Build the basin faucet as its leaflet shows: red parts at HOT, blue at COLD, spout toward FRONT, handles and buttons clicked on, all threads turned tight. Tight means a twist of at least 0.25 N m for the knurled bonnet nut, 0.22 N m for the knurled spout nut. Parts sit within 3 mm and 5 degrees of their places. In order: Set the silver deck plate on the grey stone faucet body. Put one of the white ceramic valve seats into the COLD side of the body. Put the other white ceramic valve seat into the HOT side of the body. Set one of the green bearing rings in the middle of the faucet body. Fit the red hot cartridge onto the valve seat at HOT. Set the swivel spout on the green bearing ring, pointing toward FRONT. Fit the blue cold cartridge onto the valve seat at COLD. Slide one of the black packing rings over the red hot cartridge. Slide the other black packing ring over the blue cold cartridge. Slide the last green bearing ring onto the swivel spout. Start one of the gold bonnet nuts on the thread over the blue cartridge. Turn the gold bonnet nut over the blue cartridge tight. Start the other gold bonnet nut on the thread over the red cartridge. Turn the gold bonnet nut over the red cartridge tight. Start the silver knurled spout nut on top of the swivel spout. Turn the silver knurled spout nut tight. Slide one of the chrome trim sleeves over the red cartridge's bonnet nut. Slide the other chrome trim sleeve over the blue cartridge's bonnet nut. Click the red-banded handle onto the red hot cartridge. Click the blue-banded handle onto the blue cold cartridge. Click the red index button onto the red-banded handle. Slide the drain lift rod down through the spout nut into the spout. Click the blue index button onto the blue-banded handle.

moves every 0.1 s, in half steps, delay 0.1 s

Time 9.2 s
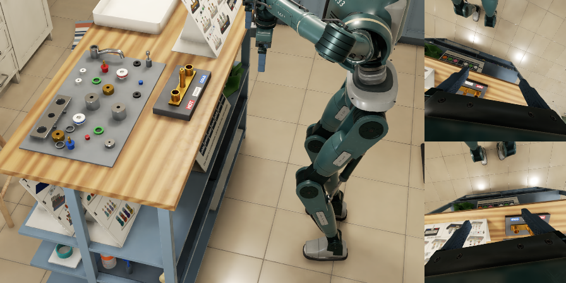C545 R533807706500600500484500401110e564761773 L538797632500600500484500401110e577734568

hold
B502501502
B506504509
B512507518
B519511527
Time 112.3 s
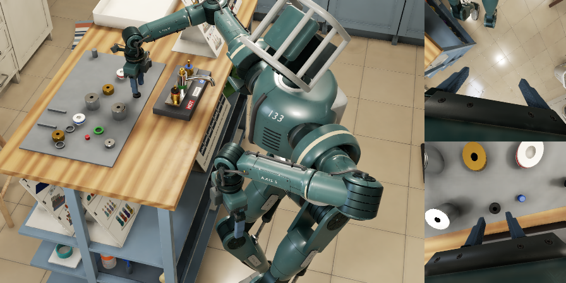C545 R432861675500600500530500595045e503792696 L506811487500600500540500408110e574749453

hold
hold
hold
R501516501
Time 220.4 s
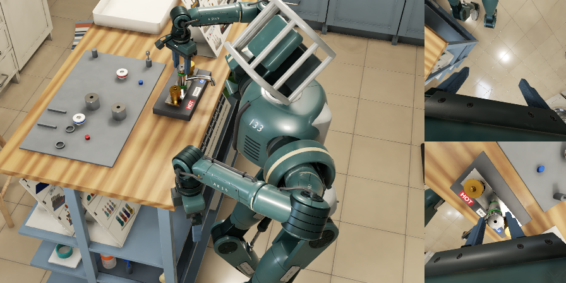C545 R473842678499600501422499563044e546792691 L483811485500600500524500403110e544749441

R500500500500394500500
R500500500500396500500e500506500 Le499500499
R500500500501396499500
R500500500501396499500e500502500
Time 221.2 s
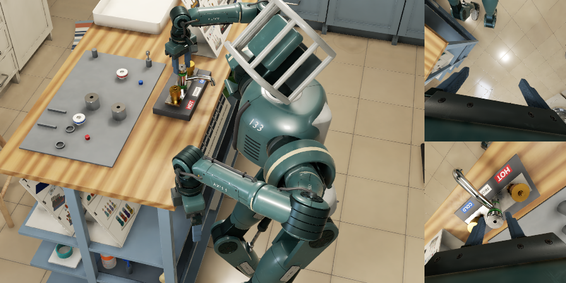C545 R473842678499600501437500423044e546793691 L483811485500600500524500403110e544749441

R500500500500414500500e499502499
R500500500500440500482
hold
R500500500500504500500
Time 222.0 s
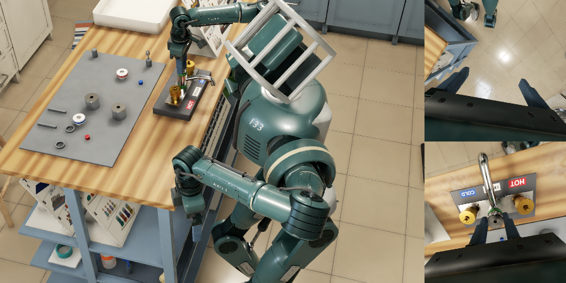C545 R473843678500600501463501407033e546793691 L483811485500600500524500403110e544749441

R499500499499610501500e500496500
R500500500499610501500
R500500500499610501500e500502500
R499500499499610501500
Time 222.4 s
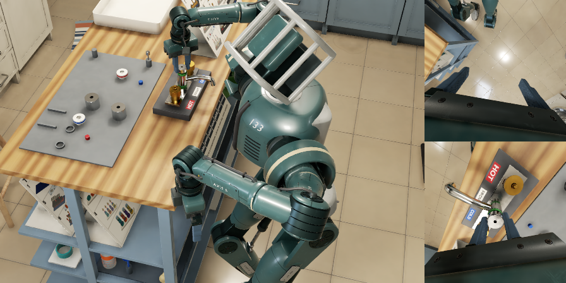C545 R473843678500600501407501463033e546792691 L483811485500600500524500403110e544749441

R499500499499610501500e501504499 Le499500499
R499500499499610501500
R499500499500608503500e503504497
R499500499500610503500
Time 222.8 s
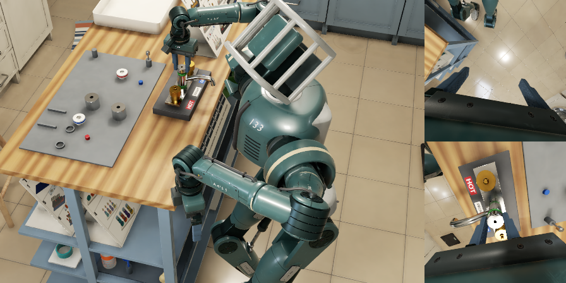C545 R473843678501600501410500543033e546792691 L483811485500600500524500403110e544749441

R500500500500610503500
R500500500500610503500e503498500
R500500500500610503500
R499500499500608500500e499502501
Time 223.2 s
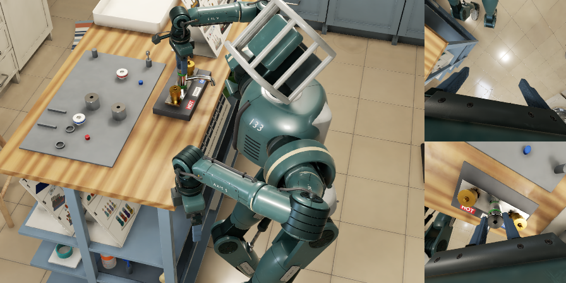C545 R473843678500600500470500595033e546792691 L483811485500600500524500403110e544749441

R499500499500608500500
R499500499500610500500e499500501
R500500500500610500500
R500500500500610500500e501504501
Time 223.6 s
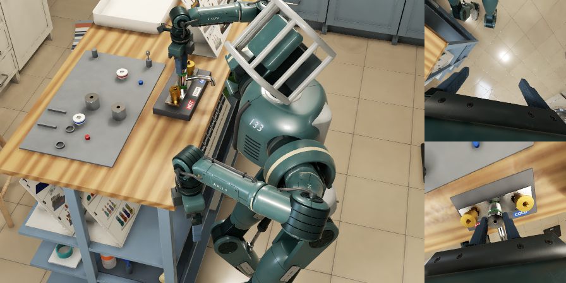C545 R473843678500600500549500587033e546792691 L483811485500600500524500403110e544749441

R499500499500610500500
R499500499500610500500e500502503
R499500499499608501500
R499500499499610501500e503500500
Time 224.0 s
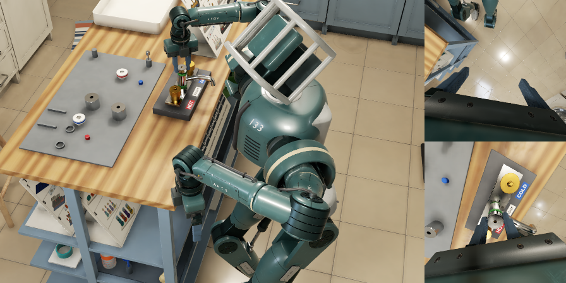C545 R473843678500600500597500525033e546792691 L483811485500600500524500403110e544749441

R499500499500610500500
R499500499500610500500e501500501
R499500499500610503500
R499500499500602503500e503502500
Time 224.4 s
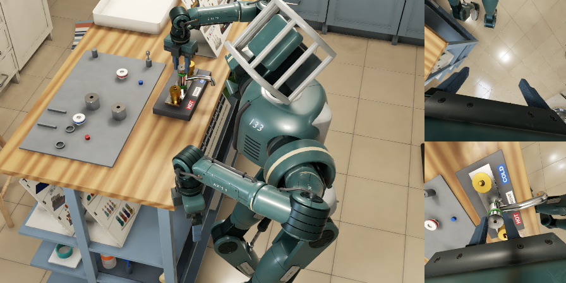C545 R473843678500600500584500446033e546791691 L483811485500600500524500403110e544749441

R499500499500564500500
R499500499500524500500
hold
hold
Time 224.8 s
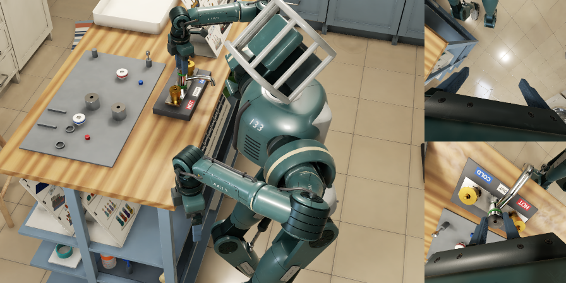C545 R473843678500600501549500413033e546791691 L483811485500600500524500403110e544749441

R499500499499490501511
R499500499499476501500
R500500500500444500500
R501500501501412501500e500504500
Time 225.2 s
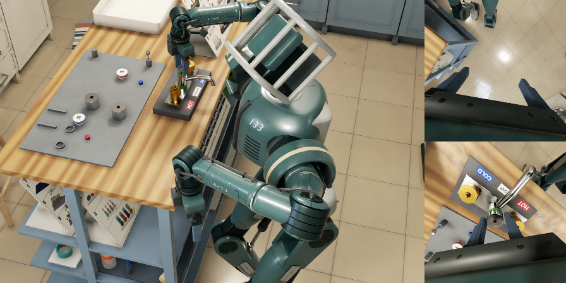C545 R473843677500600500555500417044e546791691 L483811485500600500524500403110e544749441

R500500500501398501500
R500500500500396500500e501504501
R500500500501394499500
R500500500501394499500e499502501
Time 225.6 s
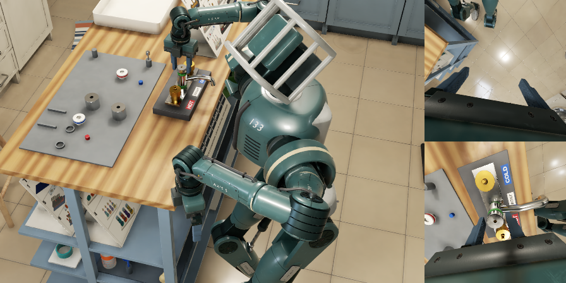C545 R473843678500600500596500472044e546792691 L483811485500600500524500403110e544749441

R500500500500396500500
R500500500500396500500e501502501
R500500500500394500500
R500500500500394500500e499502501
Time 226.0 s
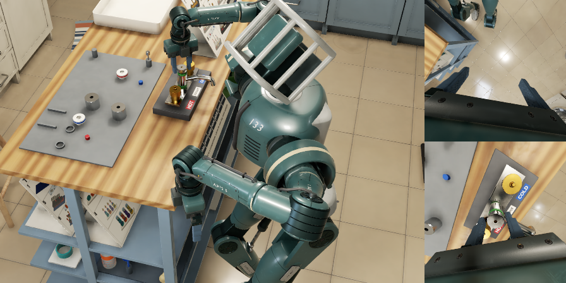C545 R473843678500600500587500548044e546792691 L483811485500600500524500403110e544749441

R500500500501396499500
R500500500501396501500e501502501
R500500500500396500500
R501500501500396500500e501504501
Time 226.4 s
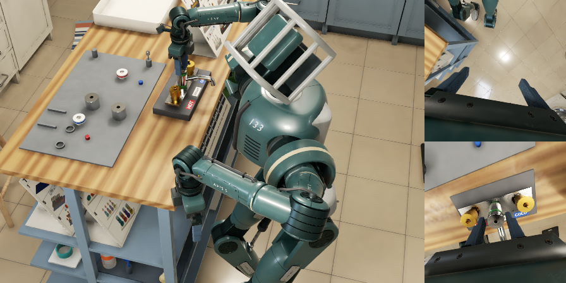C545 R473843678500600501528500596044e546792691 L483811485500600500524500403110e544749441

R500500500500396500500
R500500500500394500500e499504501
R500500500501396499500
R500500500500396500500e499502501
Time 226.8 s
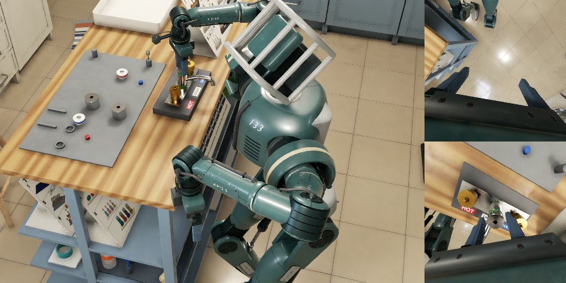C545 R473843678500600500452500588044e546792691 L483811485500600500524500403110e544749441

R500500500500394500500
R500500500500394500500e501504501
R500500500500396500500 Le500494503
R500500500500396500500e499506499
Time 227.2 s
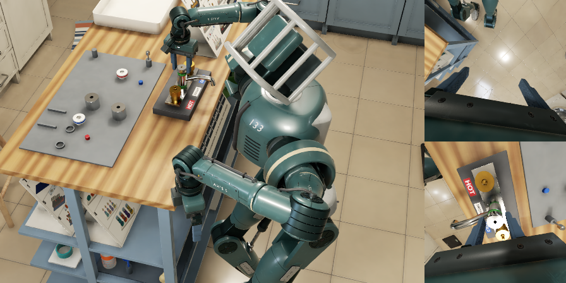C545 R473843678500600500404500528044e546792691 L483811485500600500524500403110e544750441

R500500500500396500500
R500500500500396500500
R500500500503394500500e499500499
R500500500503394500500
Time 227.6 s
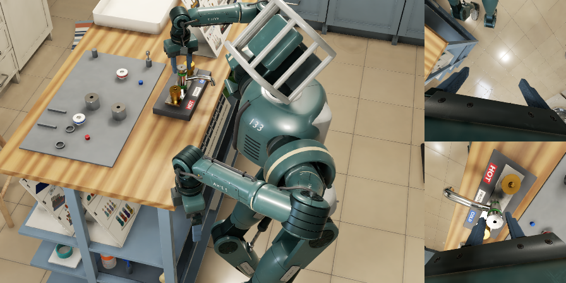C545 R473843678500600500412500452044e546792691 L483811485500600500524500403110e544749441

R500500500500396500500e503504500
R500500500499400499500
R500500500501416499500
R500500500501440499483e497502500
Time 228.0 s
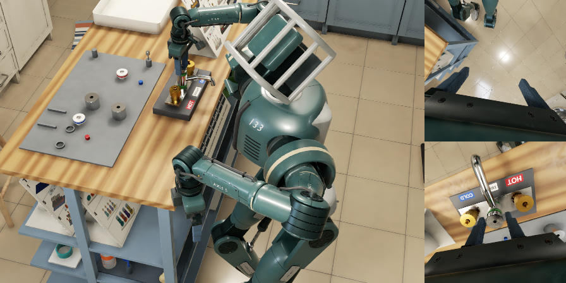C545 R473843678500600500470500404044e546793691 L483812485500600500524500403110e544749441

R500500500500472500500
R500500500500504500500
R501500499500550500500
R501500499499588501500e501500499
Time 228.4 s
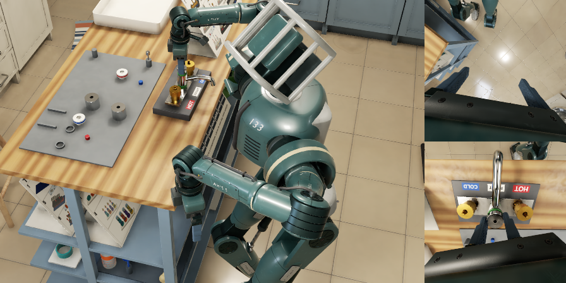C545 R473843678500600501494501400034e546793691 L483811485500600500524500403110e544749441

R501500499499606501500
R501500499500610500490e503502500
R501500499499610501500
R500500497499610501500e503502500
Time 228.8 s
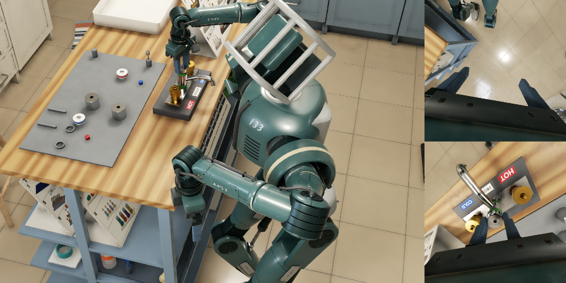C545 R473843678500600501429501429034e546793691 L483811485500600500524500403110e544749441

R500500497499610501500
R500500497499610501500e499502499
R500500497499610501500
R500500497499610501500e503500500
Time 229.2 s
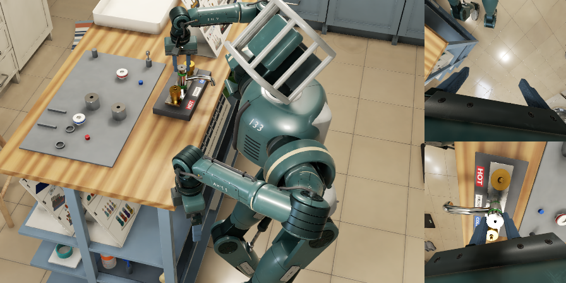C545 R473843678500600501400500503034e546793691 L483811485500600500524500403110e544749441

R499500499499610501500
R499500499500610503500e504500501
R499500499500610503500
R499500499500610503500e504502501
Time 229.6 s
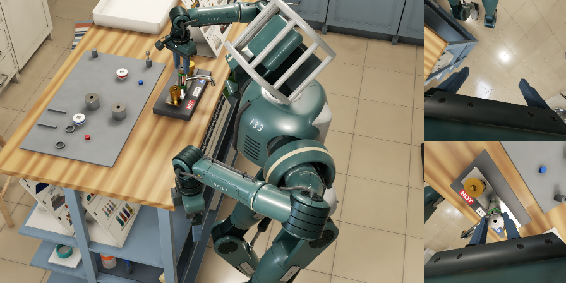C545 R473843678501600501434500575034e546792691 L483811485500600500524500403110e544749441

R499500499500608503500
R499500499500608503500e500502500
R499500499500610500500
R499500499500610500500e499500501
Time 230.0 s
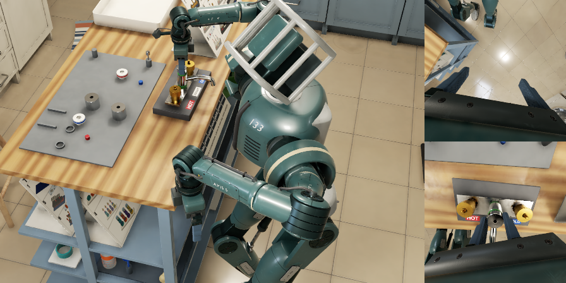C545 R473843678500600500509500600034e546792691 L483811485500600500524500403110e544749441

R499500499500610500500
R499500499500610500500e499502501
R499500499500610500500
R499500499500610500500e499500501
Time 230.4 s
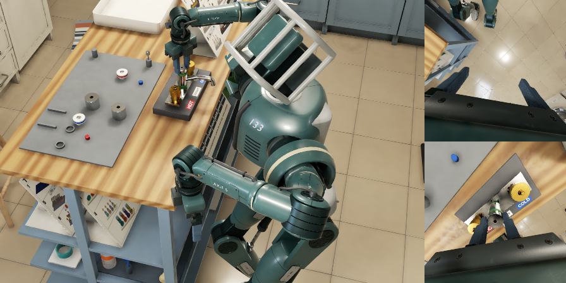C545 R473843678500600500579500561033e546792691 L483811485500600500524500403110e544749441

R500500500501610501500
R500500500499610501500e500502500
R500500500499610501500
R500500500499608501500e500502500
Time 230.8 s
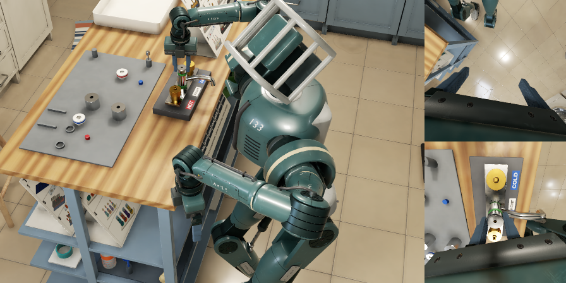C545 R473843678500600500599500484034e546791691 L483811485500600500524500403110e544749441

R500500500500610500500
R500500500500602500500e499504501
R500500500501564501500
R500500500501524501500
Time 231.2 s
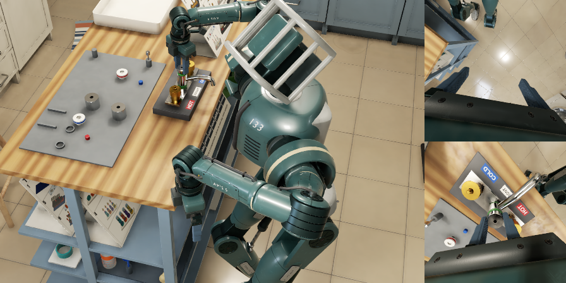C545 R473843678500600500558500418033e546792691 L483811485500600500524500403110e544749441

hold
hold
R500500500500490500511
R500500500501476501500
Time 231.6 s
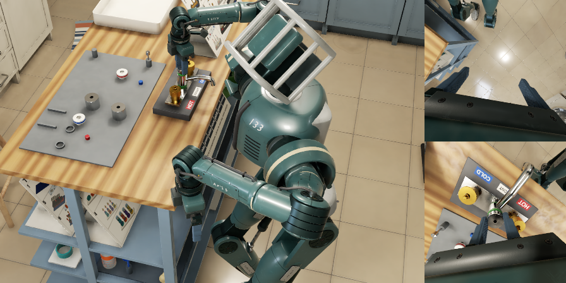C545 R473843678500600500549500413033e546792691 L483811485500600500524500403110e544749441

R500500500501444501500
R500500500500414500500e501502501
R500500500500398500500
R500500500501396501500e500504500
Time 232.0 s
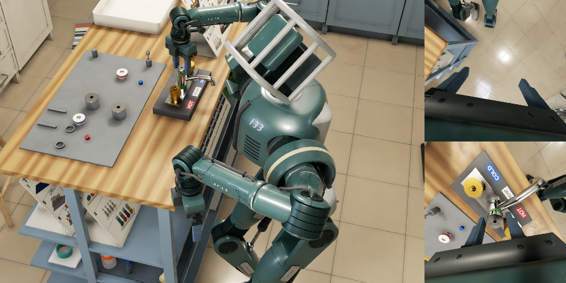C545 R473843678500600500579500438045e546792691 L483811485500600500524500403110e544749441

R500500500500396500500
R500500500501394499500
R500500500501394499500e500502503
R500500500500396500500
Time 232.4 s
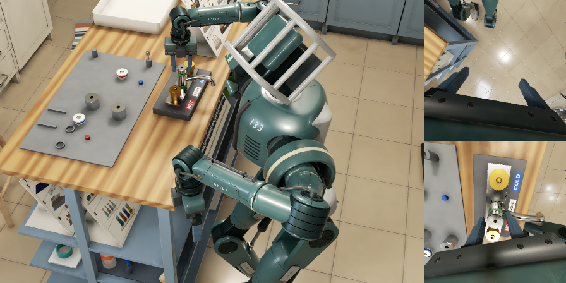C545 R473843678500600500599500512045e546791691 L483811485500600500524500403110e544749441

R500500500500396500500e501504501
R500500500500396500500
R500500500500394500500e499502501
R500500500500396500500
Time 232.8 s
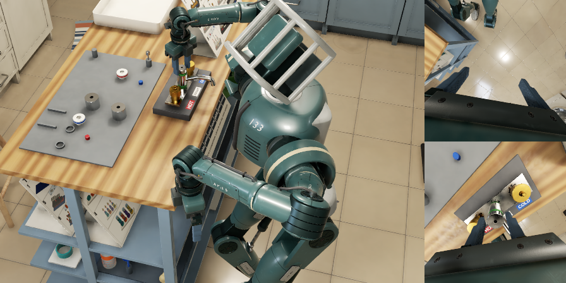C545 R473843678500600500562500578045e546792691 L483811485500600500524500403110e544749441

R500500500500396500500e499502501
R500500500500396500500
R500500500500396500500e499502501
R500500500500396500500
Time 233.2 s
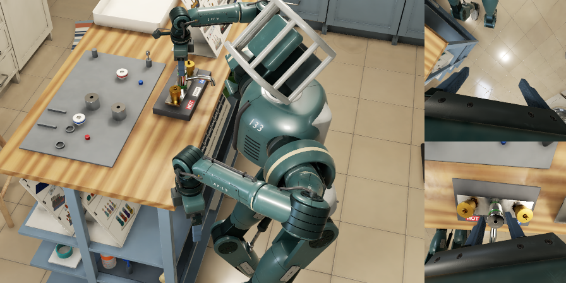C545 R473843678500600500489500599045e546792691 L483811485500600500524500403110e544749441

R500500500500394500500e499502501
R500500500500396500500
R500500500501396501500e501504501
R501500501500396500500
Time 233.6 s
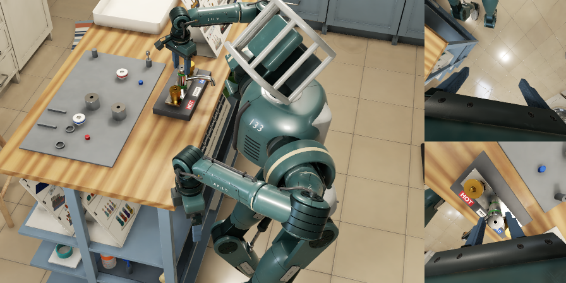C545 R473843677500600500422500563045e546792691 L483811485500600500524500403110e544749441

R500500500501394499500e500504500 Le499500499
R500500500501394499500
R500500500500396500500e499502499
R500500500500396500500
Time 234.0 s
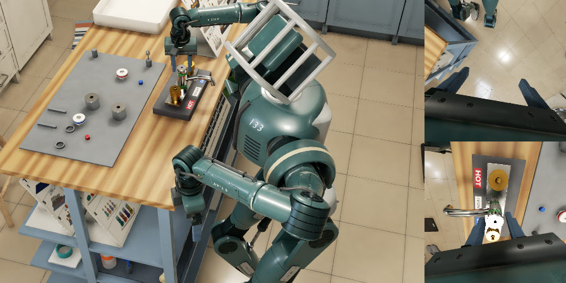C545 R473843678500600501401500489045e546792691 L483811485500600500524500403110e544749441

R500500500500396500500e503504500
R500500500500396500500
R500500500501396499500
R500500500501398499500e499502499
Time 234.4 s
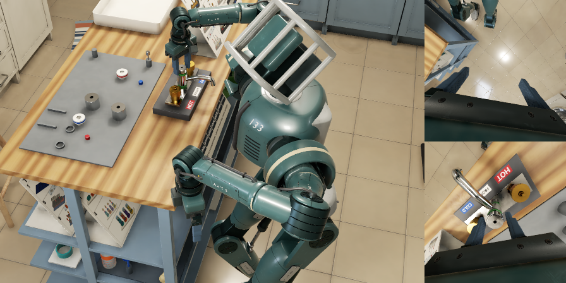C545 R473843678500600500437500423045e546793691 L483811485500600500524500403110e544749441

R500500500500416500500
R500500500500440500482
hold
R500500500500504500500
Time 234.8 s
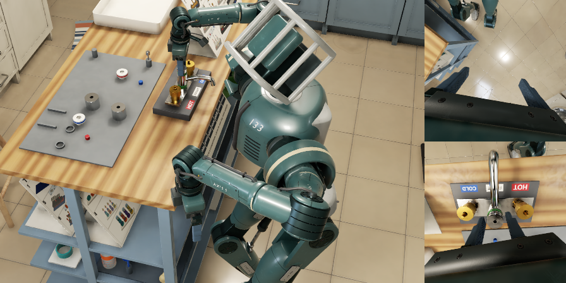C545 R473843678500600500494500400040e546793691 L483811485500600500524500403110e544749441

R499500499500550500500e500504500
R499500499500590500500
R499500499499606501493e499502499
R500500500499610501500
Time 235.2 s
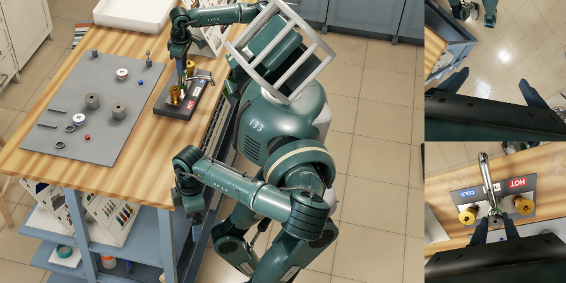C545 R473843678500600501463501407032e546793691 L483811485500600500524500403110e544749441

R500500500499610501504e503498500
R500500500499610501500
R499500499499610501500e500504497
R499500499499610501500
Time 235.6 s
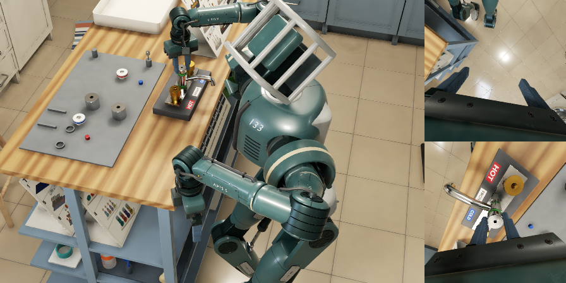C545 R473843678500600501407501463032e546792691 L483812485500600500524500403110e544749441

R499500499500608503500e504502498
R500500500501610501500
R500500500500610500500e500502497
R500500500499610501500
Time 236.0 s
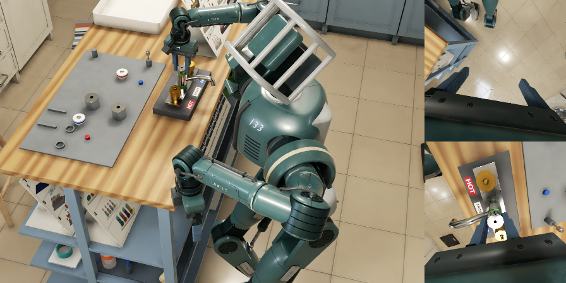C545 R473843678500600501410500543032e546792691 L483811485500600500524500403110e544749441

R500500500499608501500e501500499
R500500500500608500500
R500500500500610500500e499500501
R500500500500610500500
